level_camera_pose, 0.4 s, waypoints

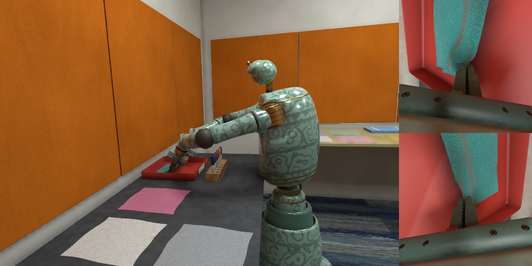R -142 463 1628, -49 87 12, -84 -50 20, 2. L -187 463 1448, -48 86 14, 84 50 -22, 2. Base. Camera 493, -1 17 99, 100 5 0
R465616657451587512416450520002 L453616612452586514584550478002 B500500500

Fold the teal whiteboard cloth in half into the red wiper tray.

R468616656451587512416450520002 L457616611452586514584550478001
